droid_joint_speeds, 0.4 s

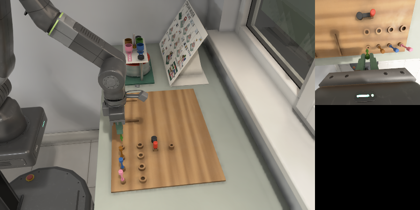R joints 7 34 96 0 50 -7, 494 -120 111, 0 0 -100, -1 -100 0, 13. Torso joints 458. Base. Camera 542 -761 773, 10 74 -66, 99 -12 0

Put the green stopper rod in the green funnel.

[-0.44, -0.21, -0.11, -0.01, 0.31, 0.45, 0.92, 0.000, 0.000, 0.000, 0.000]
